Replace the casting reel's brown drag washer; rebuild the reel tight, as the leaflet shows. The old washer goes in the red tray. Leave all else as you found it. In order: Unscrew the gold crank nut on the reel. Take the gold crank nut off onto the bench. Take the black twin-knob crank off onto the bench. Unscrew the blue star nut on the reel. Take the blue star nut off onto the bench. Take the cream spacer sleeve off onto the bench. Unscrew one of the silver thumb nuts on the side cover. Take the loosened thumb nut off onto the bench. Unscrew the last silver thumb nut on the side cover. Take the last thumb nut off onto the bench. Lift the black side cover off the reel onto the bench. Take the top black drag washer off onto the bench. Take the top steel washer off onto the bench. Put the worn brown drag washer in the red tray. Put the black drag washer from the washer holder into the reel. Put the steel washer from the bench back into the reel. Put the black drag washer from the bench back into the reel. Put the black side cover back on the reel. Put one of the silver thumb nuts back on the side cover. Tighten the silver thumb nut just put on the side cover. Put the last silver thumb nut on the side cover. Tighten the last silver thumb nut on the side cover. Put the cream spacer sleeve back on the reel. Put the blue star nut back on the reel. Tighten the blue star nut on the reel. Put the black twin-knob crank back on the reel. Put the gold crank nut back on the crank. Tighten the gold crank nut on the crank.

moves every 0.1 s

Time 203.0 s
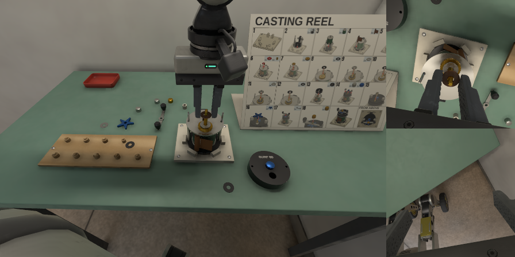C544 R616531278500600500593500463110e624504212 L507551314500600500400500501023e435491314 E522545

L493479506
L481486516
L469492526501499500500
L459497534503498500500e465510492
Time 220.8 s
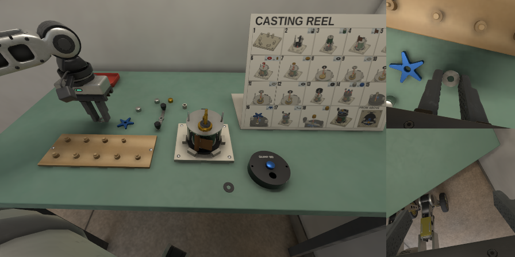C544 R617531278500600500593500463110e624504212 L434576338500600500400500503023e384525285 E522545

L533461490
L541464487e515479521
L546469485
L548473484
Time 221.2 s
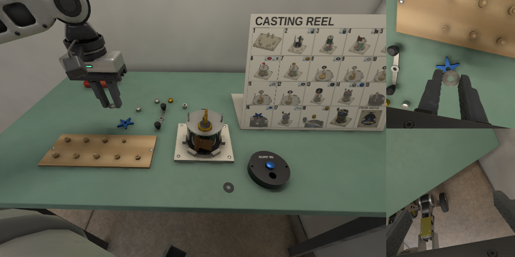C544 R616531278500600500593500463110e624504212 L450560332500600501400500503023e390516294 E522545

L550478483
L552480483e532473525
L553483483e536471523
L553485483
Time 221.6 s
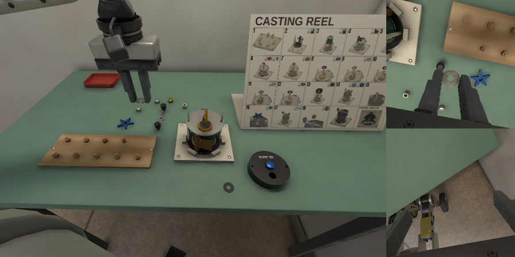C544 R616531278500600500593500463110e624504212 L473551325499600500400499503023e404505305 E522545

L554487484
L554489483
L552493483
L547496485e543484509
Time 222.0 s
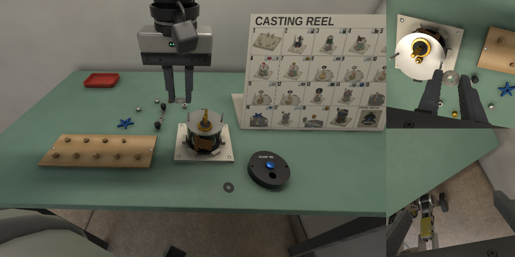C544 R616531278500600500593500463110e624504212 L496546317499600500400499503023e425496313 E522545

L534501489
L521504493
L510504497
hold
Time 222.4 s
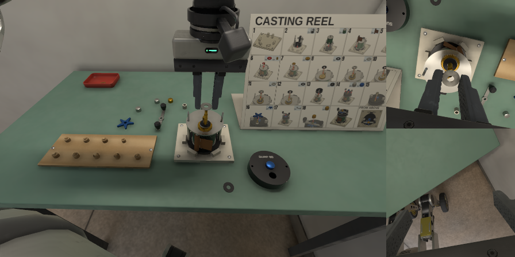C544 R617531278500600500593500463110e624504212 L507547314500600500400500503023e435493315 E522545

hold
hold
hold
L500505500
L500509500
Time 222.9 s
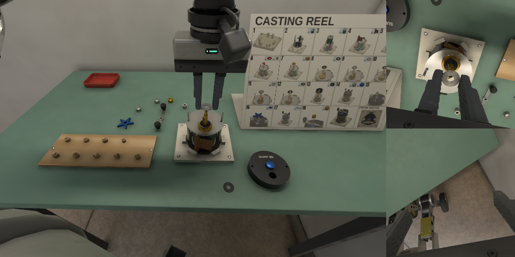C544 R617531278500600500593500463110e624504212 L507548314500600500400500503023e435493315 E522545

L500510500
L500509500
L500508500
L500505500
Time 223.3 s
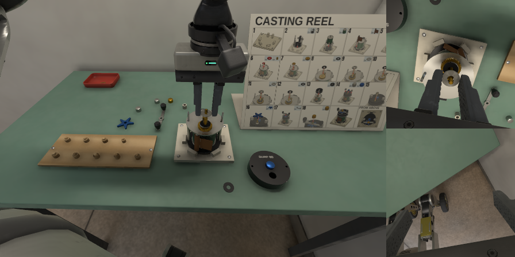C544 R617531278500600500593500463110e624504212 L507552314500600500400500503023e435495316 E522545

L500502500
hold
hold
L500505501
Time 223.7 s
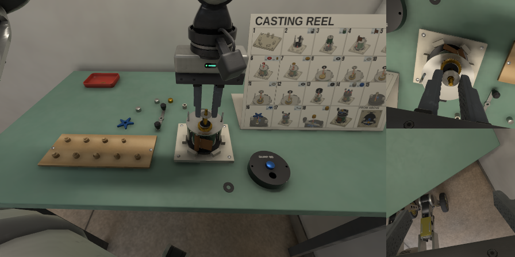C544 R617531278500600500593500463110e624504212 L507553314500600500400500503023e435495316 E522545

L500510500
L500512500
L500511500
L500509500
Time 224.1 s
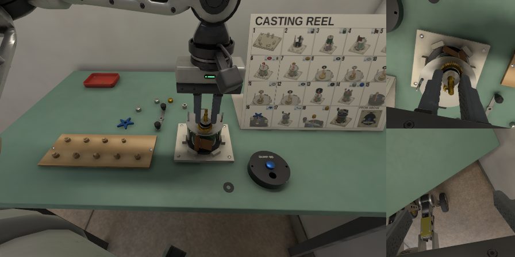C544 R617531278500600500593500463110e624504212 L507557314500600500400500503023e435497317 E522545

L500506500
L500503500
L500501500500500500510
L500501500500500500508
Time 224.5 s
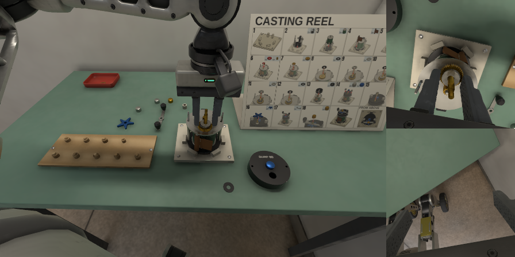C544 R617531278500600500593500463110e624504212 L507559314500600500400500503033e435498318 E522545

hold
hold
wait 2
L500489500
L500479500
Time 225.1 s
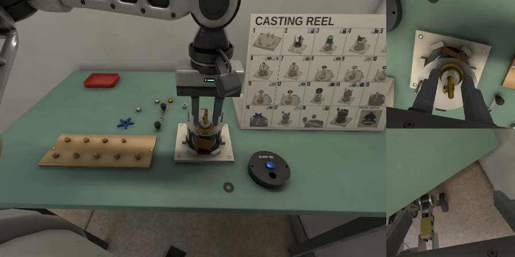C544 R617531278500600500593500463110e624504211 L507557314500600500400500503031e435497317 E522545

L500472500e499487494
L501470498e501485493
L505472490e505485494
L509478481e511486494
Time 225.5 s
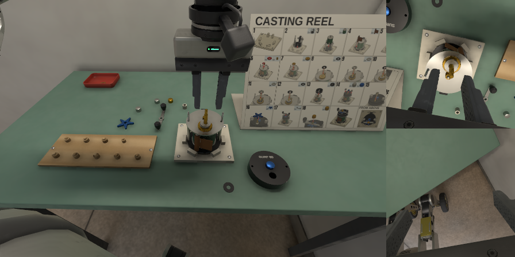C544 R616531278500600500593500463110e624504212 L508545312500600500400500503031e436492315 E522545

L515490472e517488496
L518504465e522491498
L518521463e525496501
L517535467e527503503
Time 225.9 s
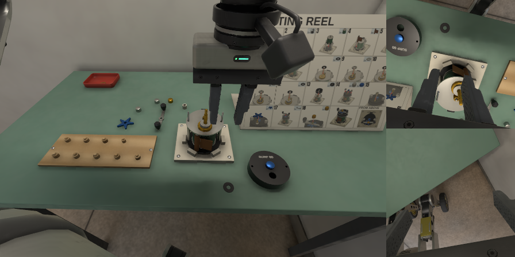C544 R616531278500600500593500463110e624504212 L515546298500600500400500503031e445488314 E522545

L513546475e526510506
L510550482e524514507
L506550488e521517508
L503546493e517517507
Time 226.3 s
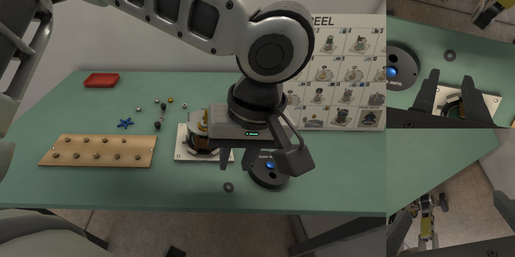C544 R616531278500600500593500463110e624504212 L520567289500600500400500503031e456493317 E522545

L501535497
L500522499500501500500
L500511499
hold
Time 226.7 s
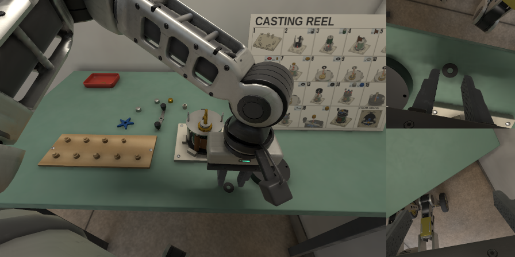C544 R617531278500600500593500463110e624504211 L520578288499600500400499504031e460498318 E522545

hold
hold
L500508501
L500516501
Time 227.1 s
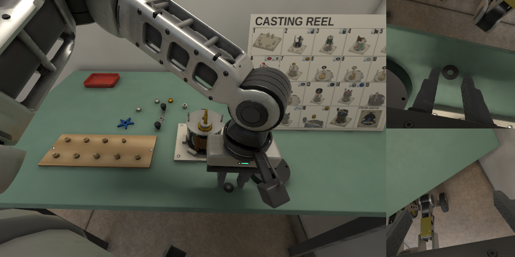C544 R617531278500600500593500463110e624504212 L520581288500600500400500504031e460499319 E522545

L500515500
L500510500
hold
hold
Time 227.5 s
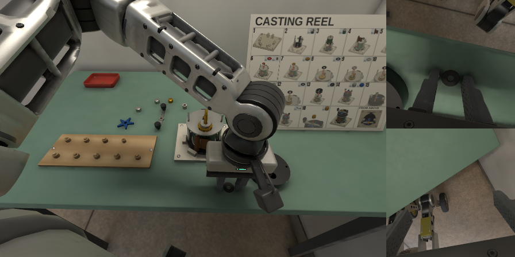C544 R617531278500600500593500463110e624504212 L520584288500600500400500504031e461501319 E522545

L500501500500500500482
hold
hold
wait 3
L500492500
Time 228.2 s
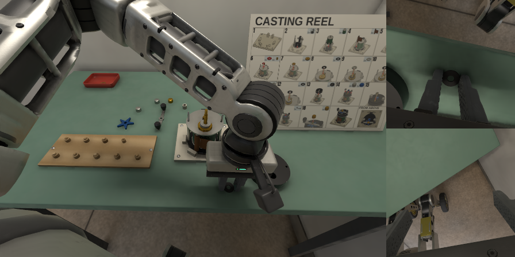C544 R617531278500600500593500463110e624504212 L520584288500600500400500504023e461501319 E522545

L499480501
L498465503
L497455507
L494450513e476479492
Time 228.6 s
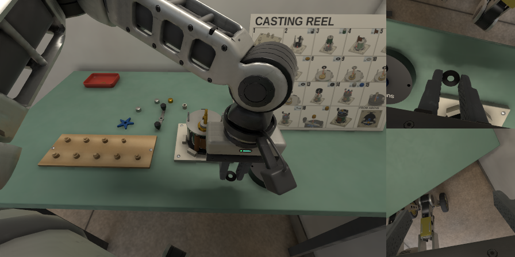C544 R617531278500600500593500463110e624504212 L520570290500600500400500504023e456495318 E522545

L490450519e472482492
L486453527e470489494
L483460534e470494495
L481472538
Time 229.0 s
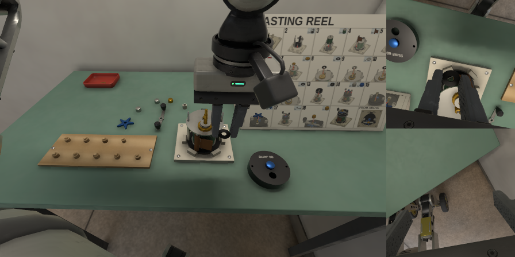C544 R617531278500600500593500463110e624504212 L515552299500600500400500504023e443490315 E522545

L481483537
L486496528
L492505517
L496506508
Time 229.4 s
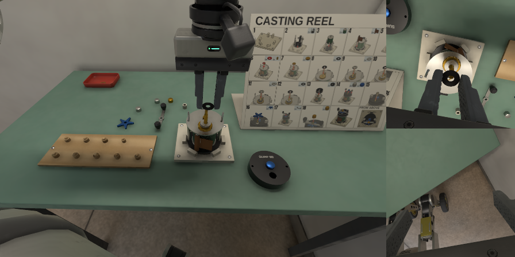C544 R617531278500600500593500463110e624504212 L508546313500600500400500504023e435492315 E522545

hold
hold
hold
L501504499
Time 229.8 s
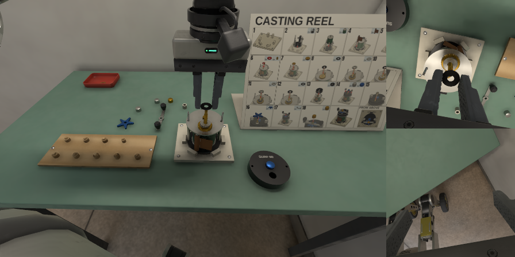C544 R617531278500600500593500463110e624504212 L507547314500600500400500504023e435493315 E522545

L501509499
L500511500
L500509500
L500507500
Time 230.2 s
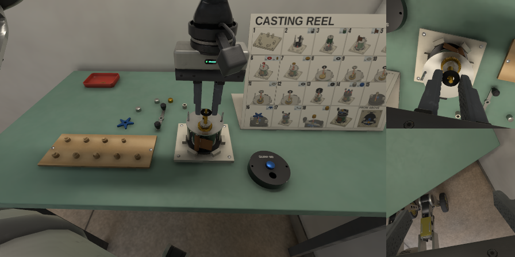C544 R617531278500600500593500463110e624504212 L507551314500600500400500504023e435494316 E522545

L500505500
L500503500
hold
hold
hold
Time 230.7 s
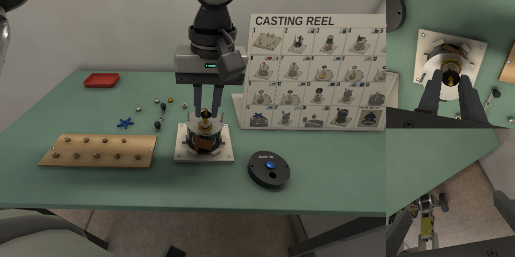C544 R617531278500600500593500463110e624504212 L507553314500600500400500504023e435495316 E522545

L500507500
L500514500
L500514500
L500510500
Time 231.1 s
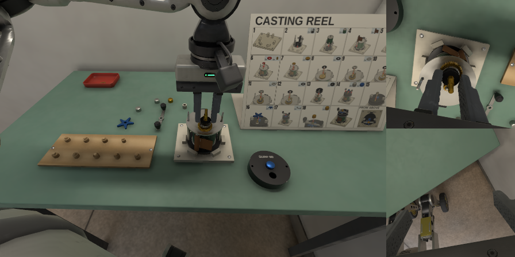C544 R617531278500600500593500463110e624504212 L507557314500600500400500504023e435497317 E522545

L500506500
L500502500500500500510
L500501500500500500508
hold
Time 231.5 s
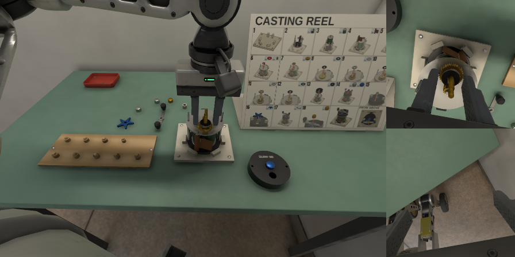C544 R617531278500600500593500463110e624504212 L507558314500600500400500504031e435497317 E522545

hold
hold
hold
L500488500e499493497
L500477500500500500540e499487494
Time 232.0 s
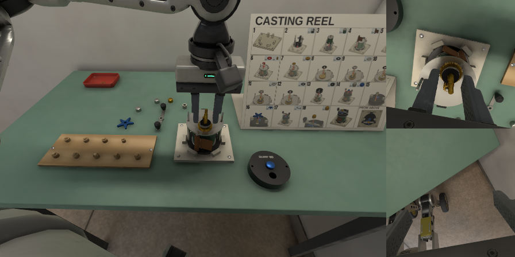C544 R616531278500600500593500463110e624504211 L507555314500600500400500504031e435496317 E522545

L500474500500500500540
L500478500500500500540
L500487500500500500540
hold
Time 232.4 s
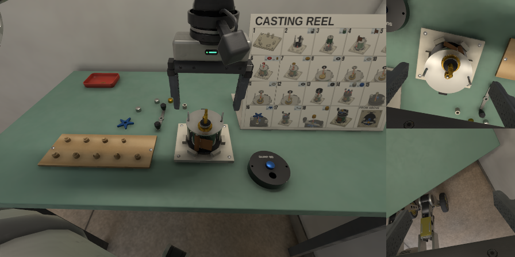C544 R617531278500600500593500463110e624504212 L507547314500600500400500504109e435492315 E522545

hold
hold
L508495497
L519490492
L533493487
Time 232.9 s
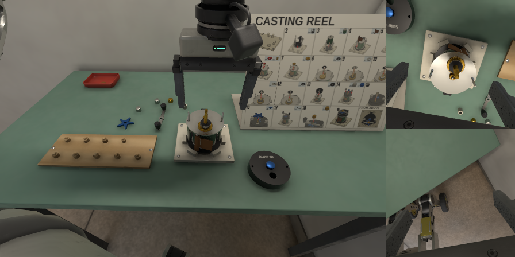C544 R617531278500600500593500463110e624504212 L511545312500600500400500504109e439491315 E522545

L544500482500499500500
L549510480e550496498
L548519480500499500500e550500496
L543530482e546508497
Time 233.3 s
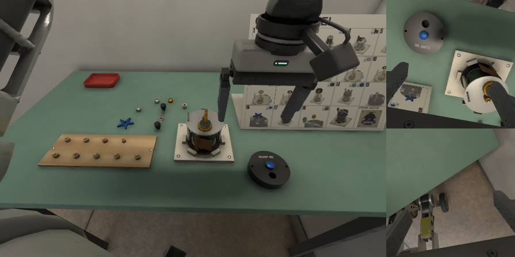C544 R616531278500600500593500463110e624504212 L529548305499600500400499503109e460490314 E522545

L537539484500499499500e540515498
L527544489e531519500
L517545493e522520502
L509536497
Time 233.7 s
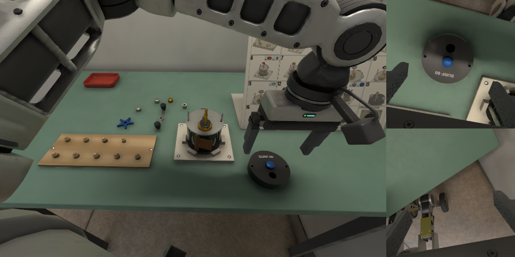C544 R617531278500600500593500463110e624504212 L544567299500600500400500502109e475497314 E522545

L503524499
L500512500
hold
L500500501
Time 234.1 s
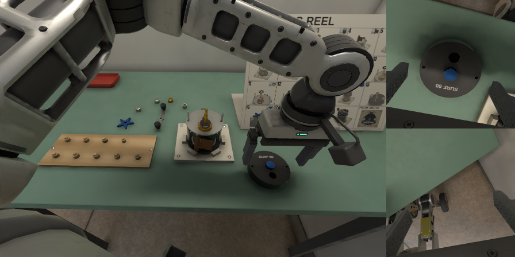C544 R616531278500600500593500463110e624504212 L544574298500600500400500502109e477500315 E522545

hold
hold
hold
L500507500
L500514500
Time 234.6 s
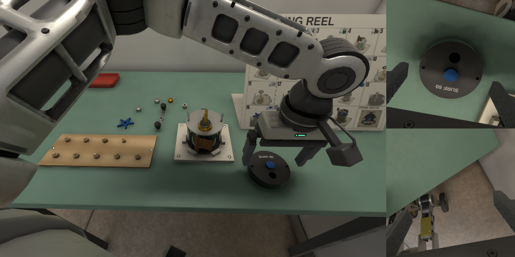C544 R617531278500600500593500463110e624504212 L545576298500600500400500502109e477501315 E522545

L500517499
L500516499
L500512500
L500507500500499500500
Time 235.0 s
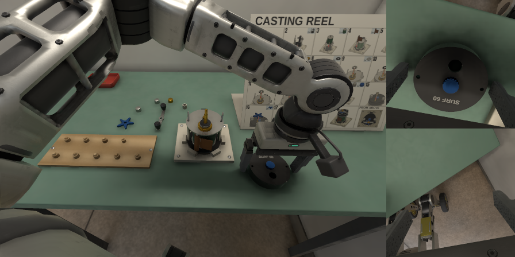C544 R617531278500600500593500463110e624504212 L544582298500600500400500502109e478504315 E522545

L500503500
L500501500500500500500
hold
L500500500500500500474
hold
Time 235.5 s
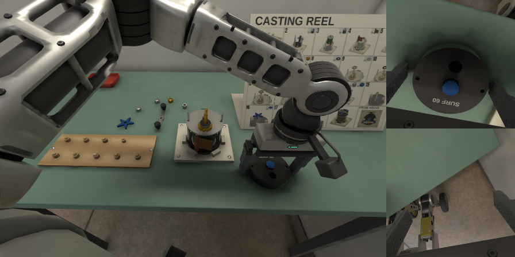C544 R617531278500600500593500463110e624504212 L544582298500600500400500501098e478505316 E522545

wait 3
L500500500500500500492
hold
hold
L500490500
L499479501e496487497
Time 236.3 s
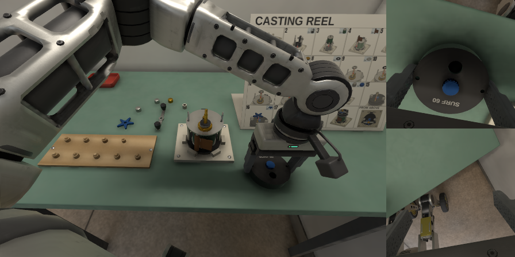C544 R617531278500600500593500463110e624504211 L544581298500600500400500501089e478504315 E522545

L497465502e491481497
L493456504e486479497
L486451508e478478498
L479451512e472479499
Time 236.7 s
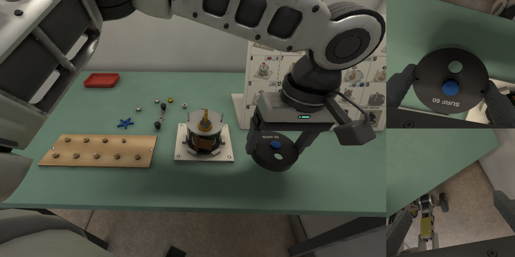C544 R617531278500600500593500463110e624504212 L541563300500600500400500501089e471495314 E522545

L471456516e466482500
L465463520e461487501
L460471524e457492501
L456479525
